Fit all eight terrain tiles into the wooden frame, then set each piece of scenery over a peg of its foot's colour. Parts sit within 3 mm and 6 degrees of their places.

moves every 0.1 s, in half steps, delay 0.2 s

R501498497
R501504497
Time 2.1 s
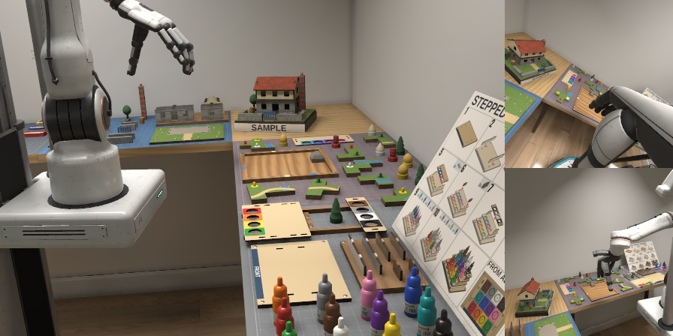C518 R434550641500600500600500492136t521485675i530648677m506649678r482650673l460647646e409469537

R501520497e501518502
R501536497e501536502
R501544497e500544500
R499542498e500542500
R499536498e500542500
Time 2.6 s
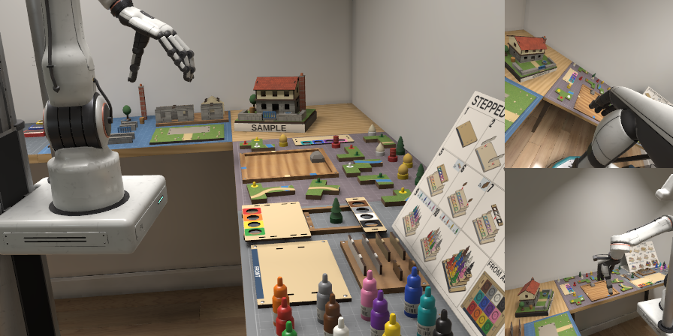C518 R434556641500600500600500492136t521485675i530648677m506649678r482650673l460647646e409473537

R501522497e500534500
hold
hold
hold
hold
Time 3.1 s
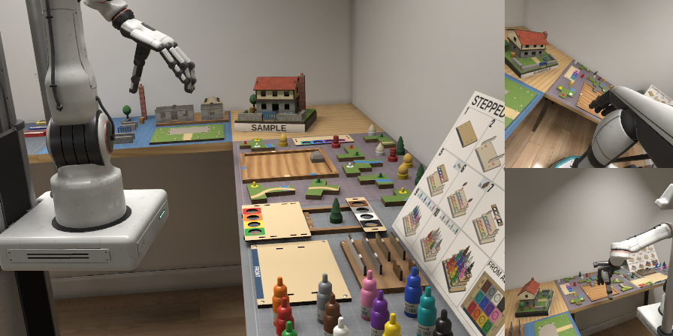C518 R434563641500600500600500492136t521485675i530648677m506649678r482650673l460647646e409482537

hold
Rm500499500
Ri498500500m500483501r500491501l500499501
Ri495500500m501438481r500454496l502475509
Ri493500499m502419447r502414462l507431500
Ri494500499m503436436r503422433l510412463
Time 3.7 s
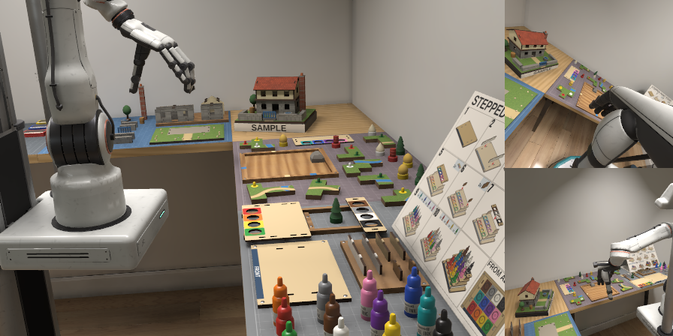C518 R434563641500600500600500492136t521485675i529649677m506639679r482644673l460646647e409482537

Rm502473452r503458429l507438436
Rr501491458l503478441
Rm500498491r501499485l500499471
Rm500500494r500500497l501500495
Rr500500498l501500497
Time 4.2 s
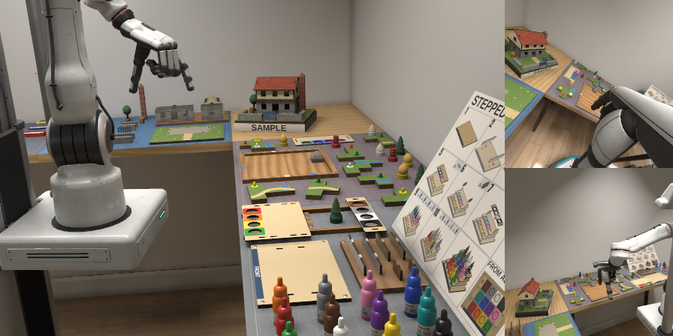C518 R434563641500600500600500492099t521484675i522648676m509562612r486558599l469555595e409482537

Rt500502500i499493502
R510502494500496500500t500507501i499486502
R524506486500492500500t500512501i500482502
R535510479500488500500t500515501i500487500
R540510477502484499500t500514501i500489500
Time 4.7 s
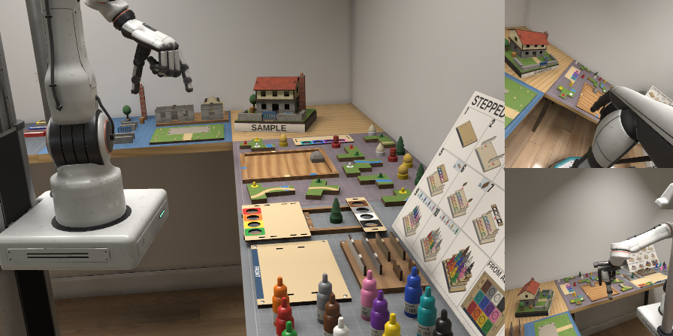C518 R436563640500600499600500494089t522489676i521638678m508562606r486557594l470555585e410482536

R548512474502482499500t500513500i500489500
R557514470502480499500t500512500i500488500
R561516469500478500500t500511500i500488500
R562516468499478498500t500511500i500488500
R565518469501478497500t500510500i500488500
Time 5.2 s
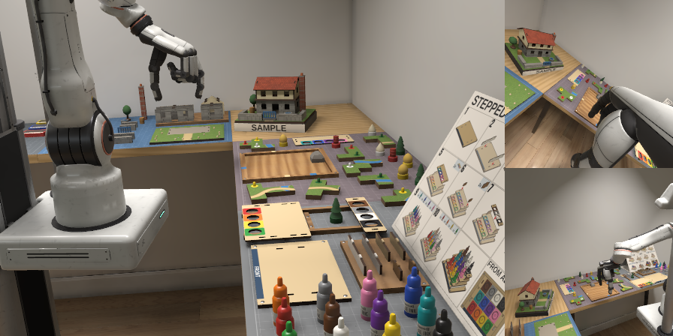C518 R449567634499600500599501511058t522510677i521618678m508562606r486557594l470555585e409482525

R566518471501478497500t500510500i500488500
R566516471501478497500t500510500i500488500
R567516473501478497500t500510500i500488500
R567516473501480497500t500510500i500487500
R565516473503480497500t500511500i500489500
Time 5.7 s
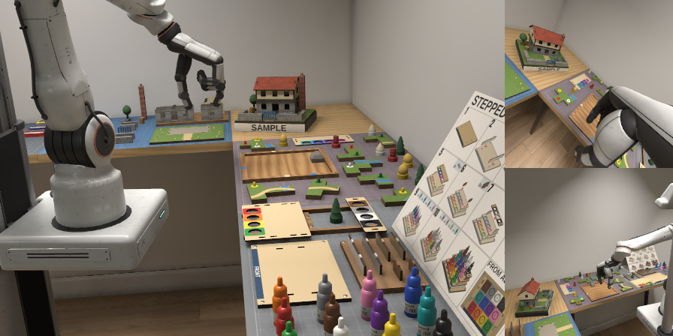C518 R466573627499600499594502533034t522526677i522600678m509561606r486557594l470555585e404484517

R563516470504478498500t500511500i500494500
R564518467502478499500t500511500i500496500
R564518465501478497500t500502499i501496499r500500499l500500499
R559518460501478497500t501509497i502488496m500500497r500501497l500500497
R556516457501478497500t500503500i499500500m500501500r501500500l500500499
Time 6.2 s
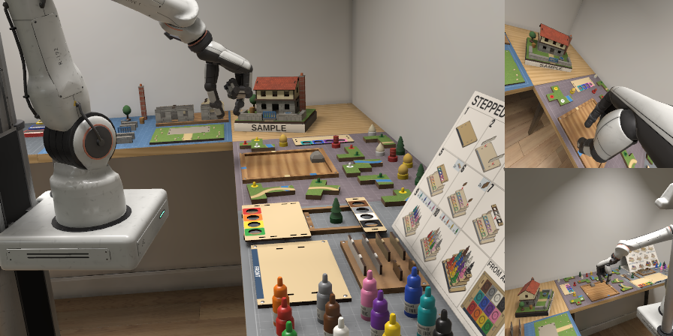C518 R484578619498600500585502552012t522542677i522588679m509561606r486557594l470555585e399484519

R556516457499478498500t500505499i500497499m500500499r501500500
R553518461499480498500t500513497i501489497m500500497r500500498l501501498
R552518463501480497500t499500501i499503501m500500501r499500501l501500501
R556518462501478497500t500501500i500501500m500500501r499500500l501500500
R560516462499478498500t499493503i498512503m500500503r500500502l500499502
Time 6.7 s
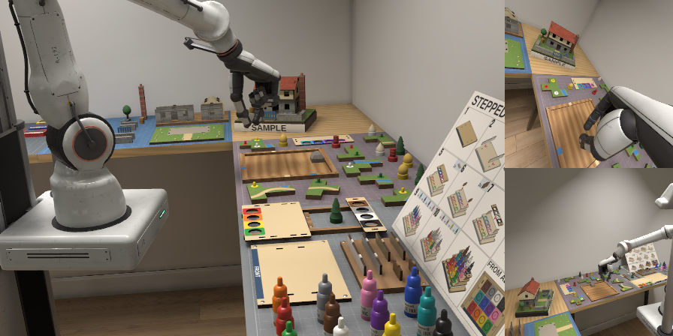C518 R499583609499600500573501569000t522552674i524576675m509562603r486557592l470556583e400483526

R560518467500478500500t500497501i499506501l500500501
R560520467500478500500
R562520466499476498500
R562518466501476497500
R562518466502478499500
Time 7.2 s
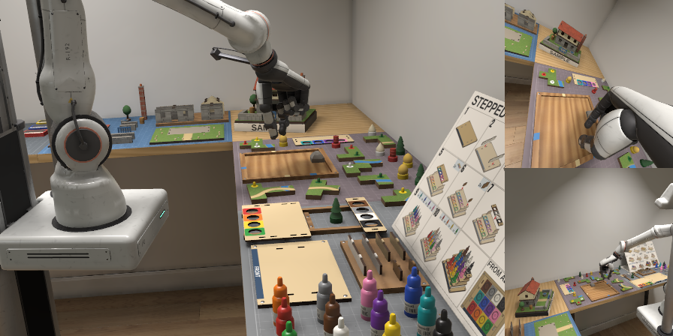C518 R516588600499600500556501583006t521547677i522586678m509562606r486557594l470555585e413482535

R560518467500478500500
R560518467499478498500
R560518467499478498500
R562518466500478500500
R560518467500478500500
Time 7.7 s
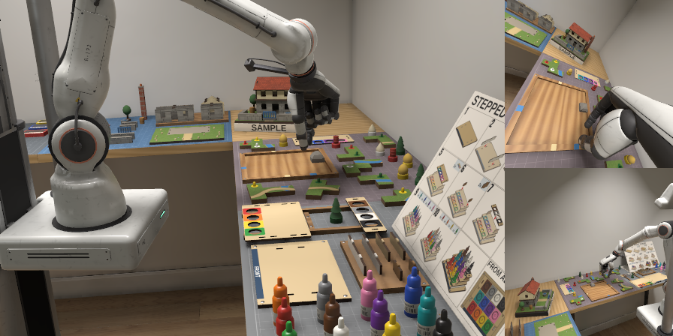C518 R532593592499600501538500592006t521546677i522586678m509562606r486557594l470555585e433485539

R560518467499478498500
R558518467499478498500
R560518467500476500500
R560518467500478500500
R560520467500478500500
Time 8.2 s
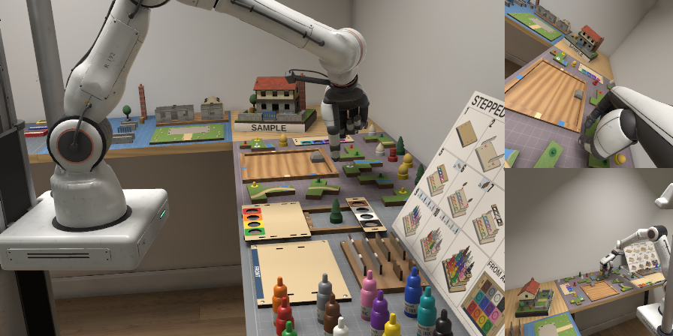C518 R550599582499600500514500599006t521546677i522586678m509562606r486557594l470555585e454494538

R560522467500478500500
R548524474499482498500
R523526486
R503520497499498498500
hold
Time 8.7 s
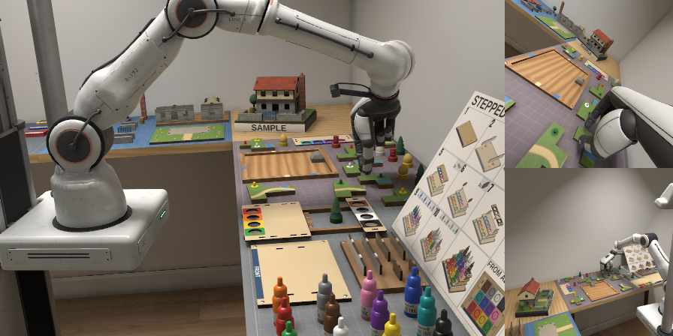C518 R565605575499600500496500600006t521546677i522586678m509562606r486557594l470555585e474509537

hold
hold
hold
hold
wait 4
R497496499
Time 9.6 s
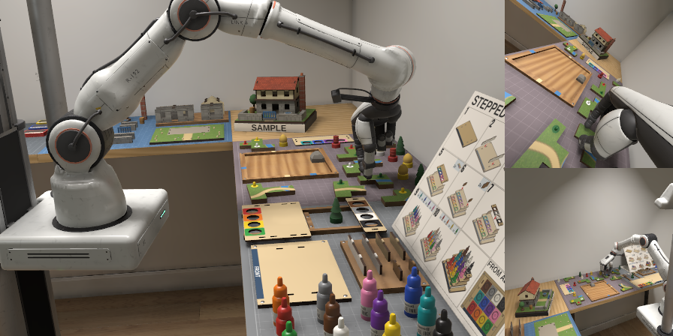C518 R566607575500600500495500600006t521546677i522586678m509562606r486557594l470555585e475511537

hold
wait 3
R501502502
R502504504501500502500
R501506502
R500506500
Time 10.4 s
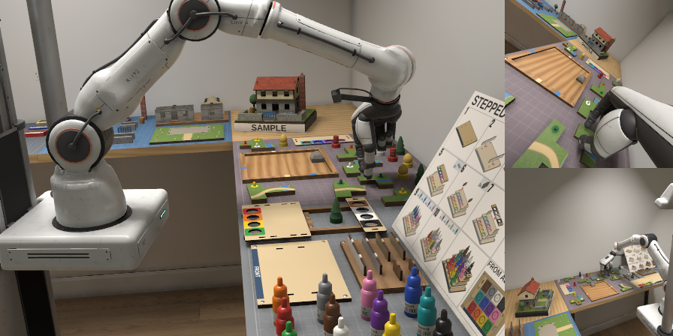C518 R566608575499600500495500600006t521546677i522586678m509562606r486557594l470555585e475511537

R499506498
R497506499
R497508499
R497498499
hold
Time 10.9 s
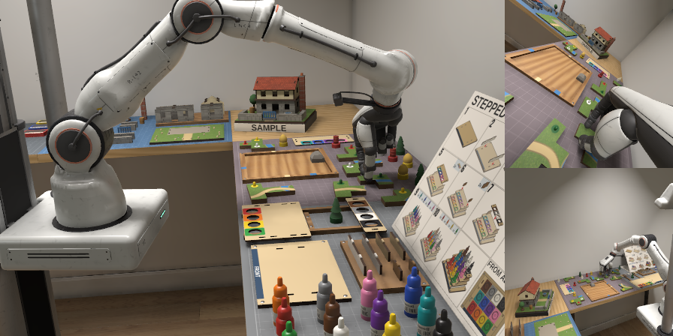C518 R566609575499600500495500600006t521546677i522586678m509562606r486557594l470555585e476512537

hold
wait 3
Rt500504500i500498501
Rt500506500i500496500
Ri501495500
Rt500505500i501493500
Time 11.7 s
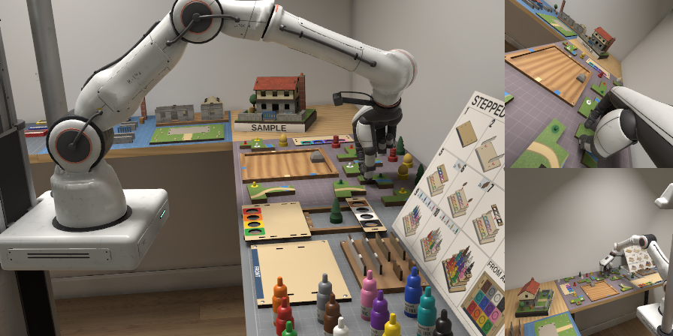C518 R566609575499600500495500600004t521548677i522585678m509562606r486557594l470555585e476512537

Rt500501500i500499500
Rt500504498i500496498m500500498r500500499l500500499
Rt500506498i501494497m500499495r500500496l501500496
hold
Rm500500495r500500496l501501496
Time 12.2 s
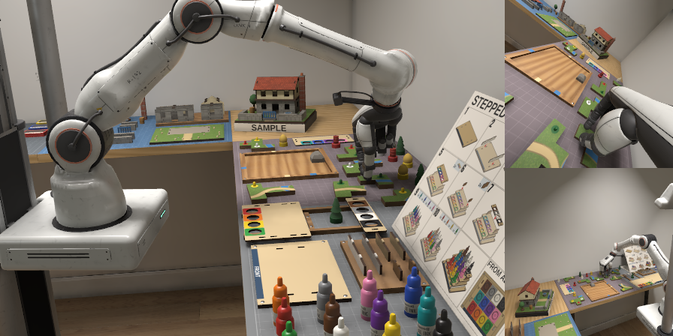C518 R566609576499600500495499600000t521551677i522583678m509562605r486557593l470556584e476512537

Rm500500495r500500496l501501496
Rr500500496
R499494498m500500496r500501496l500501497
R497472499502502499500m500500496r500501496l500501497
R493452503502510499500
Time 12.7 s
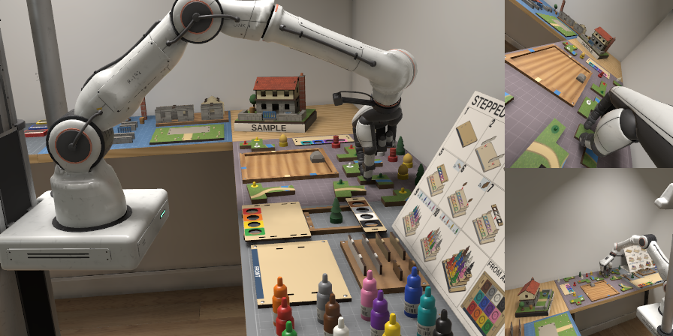C518 R566609575499600500495500600000t521551677i523583678m509562597r486557586l470557578e476512537

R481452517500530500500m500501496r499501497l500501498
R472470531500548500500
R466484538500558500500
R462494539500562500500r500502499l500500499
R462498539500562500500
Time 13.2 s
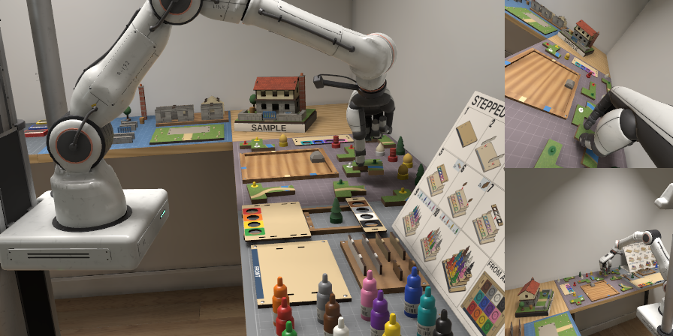C518 R562601580498600501521500598001t521551677i523583678m509563592r486558582l469558575e467503538

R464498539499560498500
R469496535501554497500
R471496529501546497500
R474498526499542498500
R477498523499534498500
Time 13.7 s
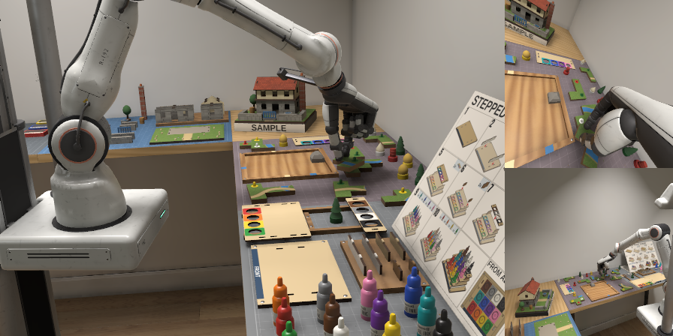C518 R554601590498600502566500575001t521551677i523583678m509563592r486560581l469558574e447490541

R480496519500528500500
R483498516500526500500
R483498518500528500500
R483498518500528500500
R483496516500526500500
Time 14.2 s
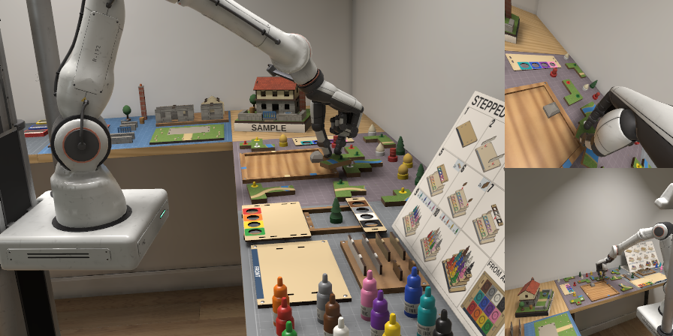C518 R548601596498600502588500547001t521551677i523583678m509563592r486560581l469558574e438487543

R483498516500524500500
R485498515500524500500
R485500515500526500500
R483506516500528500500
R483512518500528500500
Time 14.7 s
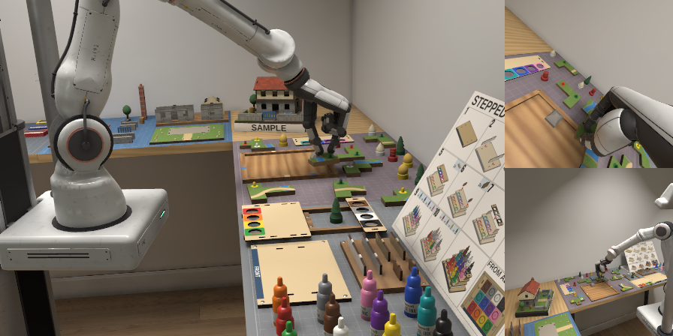C518 R544601600499600503596501526001t521551677i523583678m509563592r486560581l469558574e433486545

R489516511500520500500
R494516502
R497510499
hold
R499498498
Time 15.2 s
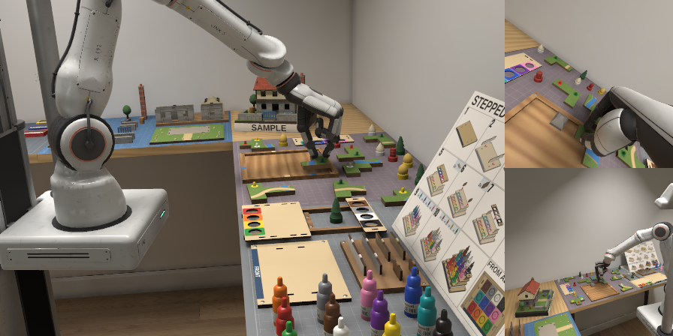C518 R541604604499600503600501507001t521551677i523583678m509563592r486560581l469558574e434486548

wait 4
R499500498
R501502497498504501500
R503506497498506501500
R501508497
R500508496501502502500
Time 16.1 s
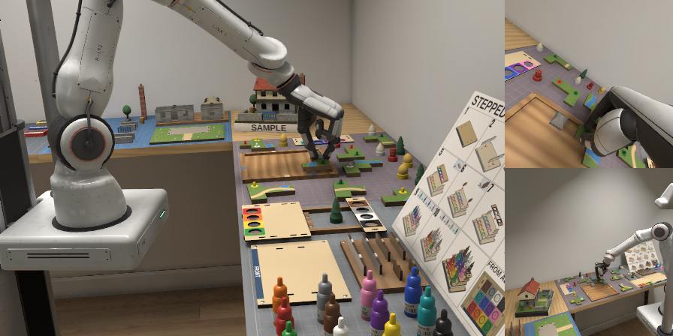C518 R542606604499600502600501506001t521551677i523583678m509563592r486560581l469558574e434487549

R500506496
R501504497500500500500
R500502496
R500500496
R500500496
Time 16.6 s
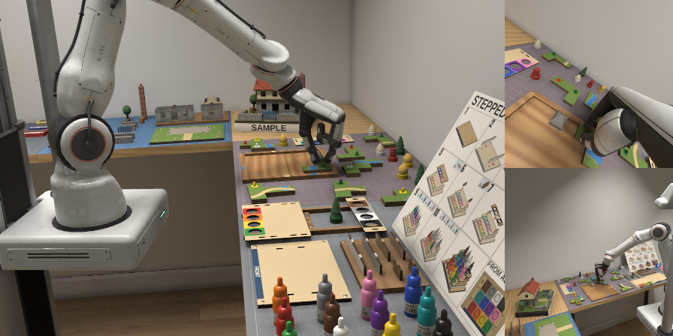C518 R542608603498600502600502504001t521551677i523583678m509563592r486560581l469558574e436487549

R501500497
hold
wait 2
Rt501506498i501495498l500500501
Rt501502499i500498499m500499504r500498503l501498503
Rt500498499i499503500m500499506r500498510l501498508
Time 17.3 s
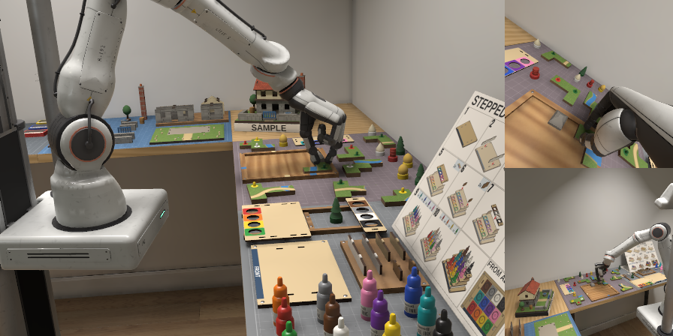C518 R543608603498600503600502504001t521550677i523582678m509563592r486560581l469558574e437488550

Rt500496500i499504501m500499512r500498507l501499505
Ri499505500l500499503
Ri500502500m499500507r500500503l500500502
hold
Rr500500503l501500502
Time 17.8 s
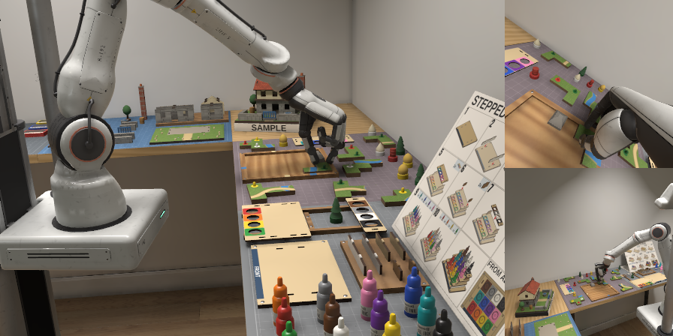C518 R543608603498600502600502504005t521547677i522586678m509561603r486558589l469556580e437488550

Rr500500503l501500502
Rl501500502
hold
R500490496500498500500t500495500i499505500
R504474490500494500500t500490500i499510500
R508468482500488500500t500485500i499515500
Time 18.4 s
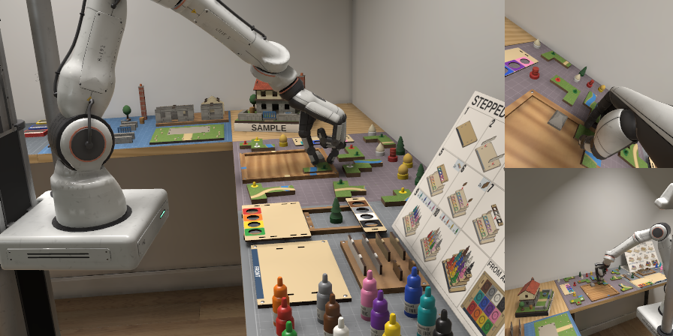C518 R543608603498600502600502504007t521546677i522587678m508561605r486558594l470556584e437488550

R513480473500482500500t500485500i499516500
R517494469500478500500
R519498466500476500500
R519498466500476500500i500501500
R518496465499476498500
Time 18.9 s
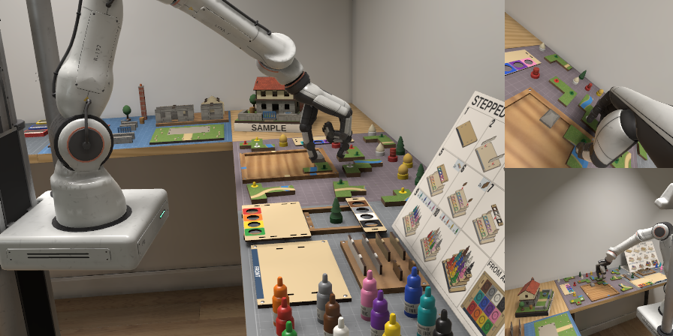C518 R545604599498600502599502515031t521530677i522603678m508562605r486558594l470556584e435487546

R519498466501476497500
R519498466502476499500
R519498466500478500500
R517498467500478500500
R519498466500474500500
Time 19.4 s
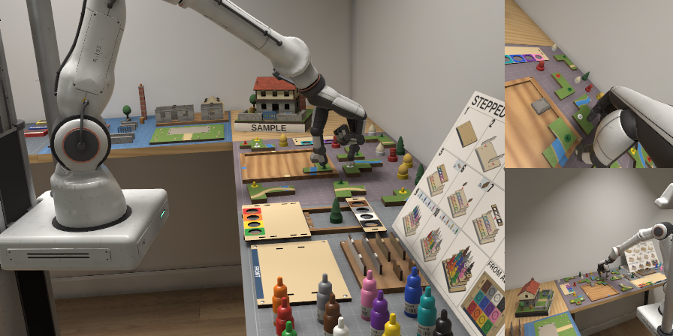C518 R551604590498600501593501538036t521527677i522606678m508562605r486558594l470556584e439487543

R522498459500468500500
R526498453502464499500
R531498448502462499500
R537498437499454498500
R544498423499444498500
